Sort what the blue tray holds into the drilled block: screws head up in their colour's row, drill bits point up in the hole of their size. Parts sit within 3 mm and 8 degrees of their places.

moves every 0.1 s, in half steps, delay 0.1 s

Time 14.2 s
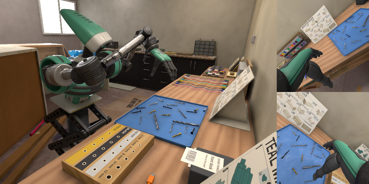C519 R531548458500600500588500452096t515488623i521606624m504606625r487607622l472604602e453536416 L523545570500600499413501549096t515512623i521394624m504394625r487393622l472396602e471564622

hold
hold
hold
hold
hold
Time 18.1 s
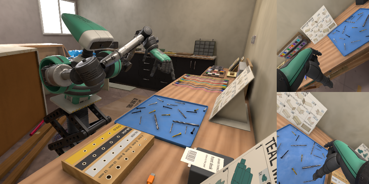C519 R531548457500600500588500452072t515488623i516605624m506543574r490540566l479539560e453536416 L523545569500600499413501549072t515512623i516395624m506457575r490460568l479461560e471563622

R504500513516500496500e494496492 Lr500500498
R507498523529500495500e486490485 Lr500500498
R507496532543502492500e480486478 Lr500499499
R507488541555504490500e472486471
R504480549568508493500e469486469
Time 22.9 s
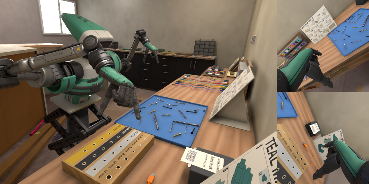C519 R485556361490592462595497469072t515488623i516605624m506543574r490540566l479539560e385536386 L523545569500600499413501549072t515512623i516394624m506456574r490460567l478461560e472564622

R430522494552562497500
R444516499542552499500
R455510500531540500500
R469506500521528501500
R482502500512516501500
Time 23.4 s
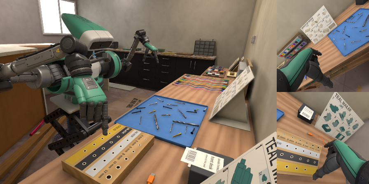C519 R468562362486599510569517429072t515488623i516606624m506543574r490540566l479539560e379540386 L523545569500600499413501549072t515512623i516394624m506456574r490460567l478461560e472564622

hold
R500500500
hold
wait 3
L502500499
L504502498498498501500
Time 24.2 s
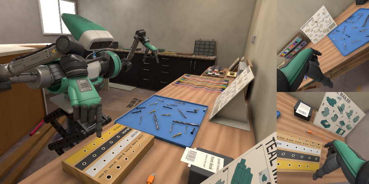C519 R466563362486598516564521426072t515488623i516606624m506543574r490540566l479539560e378540386 L523545569500600499413501549072t515512623i516394624m506456574r490460567l478461560e472564622

L504504496
L506506495496496502500e505508497
L509506491496496502500e513508494
L513508489495496503500e516510492
L513508487495494503500e516508492
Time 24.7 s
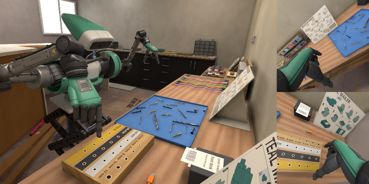C519 R466563362486598516564521426072t515488623i516606624m506543574r490540566l479539560e378540386 L525546568499600497412501547072t515512623i516394624m506456574r490460567l478461560e473565621

L515510486496494504500e518508491
L517508480496494504500e523506488
L519510479493492504500e520510490
L520512477493492504500e524510486
L522512473495490503500e528508484
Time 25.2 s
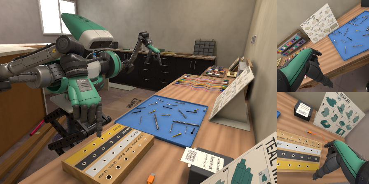C519 R466563362486598516564521426072t515488623i516606624m506543574r490540566l479539560e378540386 L529549564496600492409500542072t515512623i516394624m506456574r490460567l478461560e477567619

L522508469495490503500e530504483
L522510467496490504500e527504487
L523508466495490503500e530500483
L522508464496490502500e532500480
L522506464498490501500e532500480
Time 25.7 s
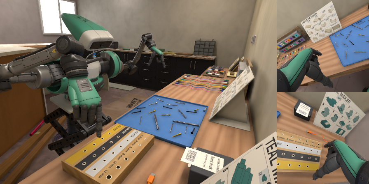C519 R466563362486598516564521426072t515488623i516606624m506543574r490540566l479539560e378540386 L534551556493599488406498535072t515512623i516394624m506456574r490460567l478461560e484568615

L523504462498490501500e530496480
L524508459496490502500e530498480
L522510455495494503500e531502478
L522510451493498504500e533506472
L523510442491502504500e534508470
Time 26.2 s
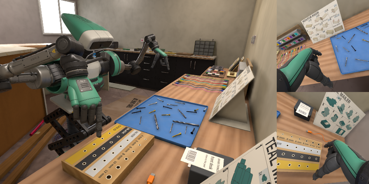C519 R466563362486598516564521426072t515488623i516606624m506543574r490540566l479539560e378541386 L540553546493599485404497527072t515512623i516394624m506456574r490460567l478461560e492567611

L519510435489508505500e536508464
L517512427489512505500e539508461
L515506423491512504500e539502461
L511506419493512504500e539496458
L507502416496514502500e539490456
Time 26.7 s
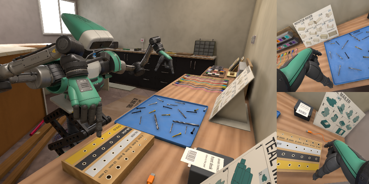C519 R466563362486598516564521426072t515488623i516606624m506543574r490540566l479539560e378540386 L545555529487597478406495534072t515512623i516394624m506456574r490460567l478461560e501568602

L503500416498514501500e537482457
L500496420500512500500e535476458
L498498423504512498500e532472462
L497496426504512496500e529466463
L497496432506510495500e523462466
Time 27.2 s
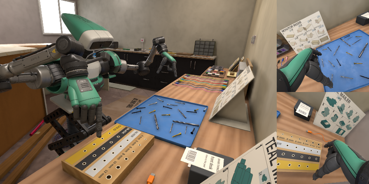C519 R466563362486598516564521426072t515488623i516606624m506543574r490540566l479539560e378540386 L545555509483597480410494544072t515512623i516394624m506456574r490460567l478461560e511563591

L496494437505508493500e520460468
L496496446507506492500e517462471
L497498453509504491500e513458473
L500496460509502491500e511458477
L501494466509502491500e507458479
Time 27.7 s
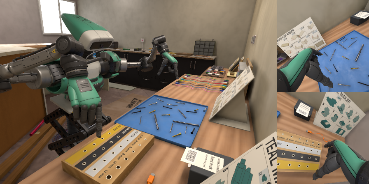C519 R466563362486598516564521426072t515488623i516606624m506543574r490540566l479539560e378540386 L545554494488598488413495550072t515512623i516394624m506456574r490460567l478461560e516553582

L502496472509502491500e506464481
L504494476509500491500e504464485
L504498480509500491500e502466486
L505496484507500492500e500472491
L504494489505498493500e499476494
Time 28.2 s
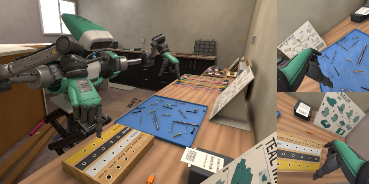C519 R466563362486598516564521426072t515488623i516606624m506543574r490540566l479539560e378540386 L546554487495600496413498550072t515512623i516394624m506456574r490460567l478461560e517544578

L504498494504498494500e499482494
L504496494504498494500
L503498496
L500500500502500499500
hold
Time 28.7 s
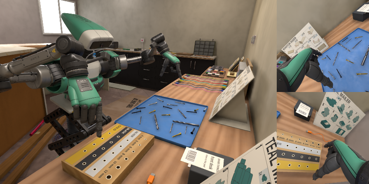C519 R466563362486598516564521426072t515488623i516606624m506543574r490540566l479539560e378540386 L547553485500600500413500549072t515512623i516394624m506456574r490460567l478461560e517540576

L500498500
L500498500
hold
Rt500501500i500499500 Lt500499500i500501500
Rt500506502i500494502 L500502500500502500500t500494502i500506502
Rt500511501i500489501 L501506497501504502500t500489501i500511501
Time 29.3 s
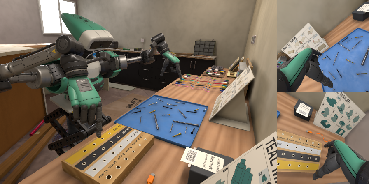C519 R466563362486598516564521426071t515488623i516605624m506543574r490540566l479539560e378540386 L547553485500600500413500549071t515512623i516395624m506456574r490460567l478461560e517540575

Rt500514500i500485498 L502516490504514503500t500486501i499515499e501500497
Rt500512498i500488496 L502530481505524506500t500488498i500512496e503502492
Rt500509493i500490489 L503548470506538508500t500491493i500510489
Rt500510487i500489484 L505566460508550512500t500490487i501511484
Rt501510485i501489487 L506578454505560511500t501490485i501511487
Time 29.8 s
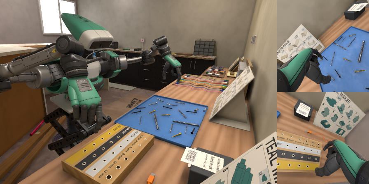C519 R466563362486598516564521426044t515505622i516586621m506543574r490540566l479539560e378540386 L547559482497600504422495562044t515495623i515414621m506456574r490460567l478461560e518541574

Rt501510488i501490493 L505582453503562510500t501490488i501510493
R500498500t501512494i501490499 L505584453497562508500t501488493i501510498
Rt501510498i501495500 L505584453492560506500t500490498i501511500
Rt500504500i501495500 L504582453488556504500t501489499i501505500
L503578456486550503500i501505500
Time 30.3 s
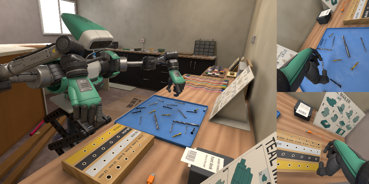C519 R466563362486598516564521426019t517522607i517570608m506543574r490540566l479539560e378540386 L549579470492599509464489593019t517478607i517432608m506457574r490460567l478461560e521551566

Rt500499500 L502566463487540500500t501495500e503536479
Rt500501500 L504552471487530500500t499500500i500501499e501528484
Rt501503500 L503532483490520498500t500498498i501508497m500500499r500500498l501500498
Rt500501499i500499499 L502516490493510499500t500501500i500501500m500500501r500500499l501500500
Rt500503498i500495498m500500499r500501499l500500499 L499506498497504499500t501498499i500502499m500500501
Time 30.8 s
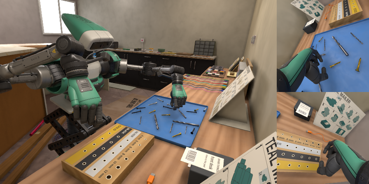C519 R466563362486598516564521426016t517524607i518567608m506543574r490540566l479539560e378540386 L550594461493600501495499600009t517471606i518437607m506457574r490460566l478461560e521560561

Rt500502500i500499500m500500501r500501500l501500500 Lt500500501i499497501m500500501r500500501
Rt500503499i500498499m500500499r500500499l500500499 Lt500499501
Rt500501501i499502501m500500501r500500501l500500501 L500500500i500499501
hold
Ri500502501
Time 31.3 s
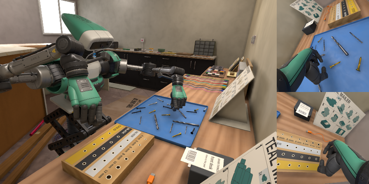C519 R466563362486598516564521426012t517528606i517566607m506543574r490540566l478539560e378540386 L550595461493600500497500600007t517469607i518437608m506457575r490460566l479461560e521560561

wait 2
Rr500500499 L492502502
L481506503
L467514505500502500500
L458522505
L455528504500502500500
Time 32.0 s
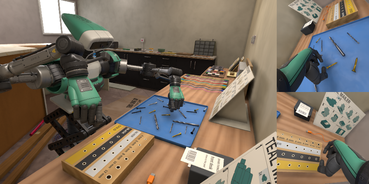C519 R466563362486598516564521426013t517527607i518567608m506543574r490540566l478539560e378540386 L545597462493600500498500600007t517469607i518437608m506457575r490460566l479461560e521561563

L460532504500502500500
L470532504
L483530502
L494524501
L498516501
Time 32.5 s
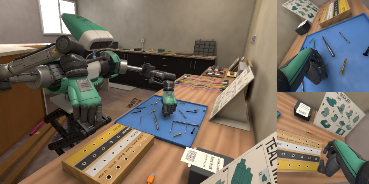C519 R466563362486598516564521426013t517527607i518567608m506543574r490540566l478539560e378540386 L538605462493600500499500600007t517469607i518437608m506457575r490460566l479461560e520565567

L500508500
hold
hold
Lt500497500i500502500
Lt500495500i500504500
hold
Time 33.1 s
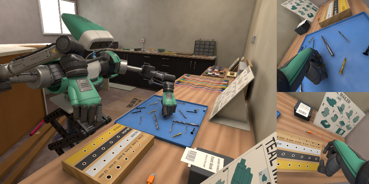C519 R466563362486598516564521426013t517527607i518567608m506543574r490540566l478539560e378540386 L538606462493600500499500600005t517468606i518438607m506457575r490460566l479461560e520565567

Li500504501
Li500504501
Lt500499500i500504501
Lt500498500i500505500
Lt500498500i501505500
Lt500497500i501505500
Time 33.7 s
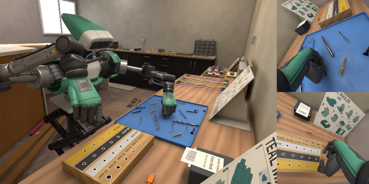C519 R466563362486598516564521426013t517527607i518567608m506543574r490540566l478539560e378540386 L538605462493600499499500600000t517463606i519444608m506457574r490460566l479461560e520565567

Lt500501499i500500499l500500499
Lt500498498i500502498m500500498r500500498l500500498
Lm500500497r500500497l500500497
Li501503499m500500497r500500497
Lt501497499m500500497r500500497l501500497
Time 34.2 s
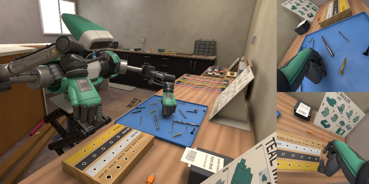C519 R466563362486598516564521426013t517527607i518567608m506543574r490540566l478539560e378540386 L538606462493600500499500600000t517463606i519446607m506457573r490460565l479461558e520565567

Lm500500497r500500497
Lm500500497r500500497l501499498
Li500503499m500500497r500500497l500500498
Lm500500497l500500498
R502498504i500499500 L501500502
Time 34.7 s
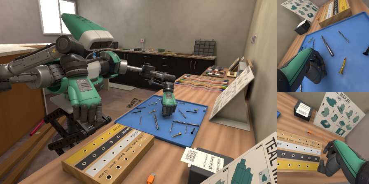C519 R466563362486598516564521426013t517527607i518567608m506543574r490540566l478539560e378540386 L538606462493600500499500600000t518463606i520446607m506457568r490460560l479460555e520565567

R506498508499498498500 L501496502m500499498r500499498l500499499
R518498522501490497500 L501488502
R534498541502482495500 L500478500
R554494567501472493500e520484499 L500470500497502499500
R574494591502464490500e532476497 L498466501496506497500m500500499r500498499l500499499e502484504
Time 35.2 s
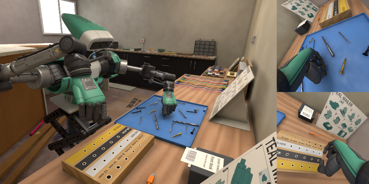C519 R469562367487598515568520430012t517527607i518566608m506543574r490540566l478539560e379540386 L538604462493600500499500600000t518463606i519447607m506456565r490459558l479460553e520565567

R587492608503456487500e546476497 L498464505493514495500
R594492618503452487500e555478497 L498460510487524491500
R598492621502450486500e565474501 L496458515477536485500
R601490622504450485500e573474504 L496452520468548476500
R601492622504450485500e578476508 L495450522462554468500
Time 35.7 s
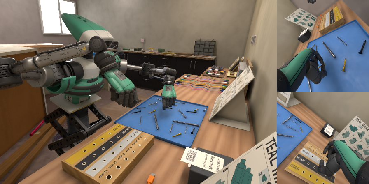C519 R491561392491599512591513460012t517527607i518566608m506543574r490540566l478539560e391534386 L538594463499600491515509599000t518463606i519447607m506456565r490458557l478459552e519563570

R599490623504450485500 L496444524455554460500
R598494621504450485500 L495448527455550455500
R600492620504450485500 L495446527455546449500
R600492620504450485500e604494533 L495446525455540446500
R601492622504450485500e606496543 L495448525455536442500
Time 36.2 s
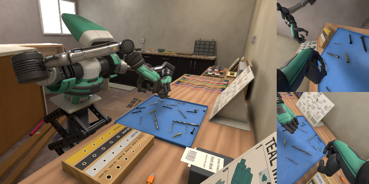C519 R515559422497599512600503502012t517527607i518566608m506543574r490540566l478539560e414530390 L538581468521585452561527575000t518463606i519447607m506456565r490458557l478459552e515566582

R599490618504452485500e608504551 L495450522456532439500
R595492614504454485500e608516560 L497456521458528438500e472508543
R585494599503460487500e596516564 L497462517465522444500
R569492580504468489500e576516558 L498466514472516453500
R545498554503478492500e550514542 L496480509482510469500
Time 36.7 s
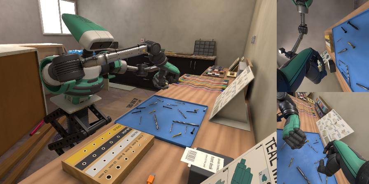C519 R539557451502599515591492541012t517527607i518566608m506543574r490540566l478539560e440530403 L538567473539546420587510548000t518463606i519447607m506456565r490458557l478459552e508568594

R525500528502488495500 L500488504490506480500
R512498510500494496500
hold
hold
hold
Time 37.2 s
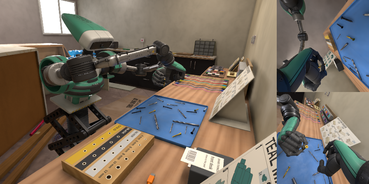C519 R546557459504599516585488551012t517527607i518566608m506543574r490540566l478539560e447532409 L537564474541532415590500543000t518463606i519447607m506456565r490458557l478459552e506569596

hold
hold
R496500511
R491502522
R486506538498500501500
R482510549
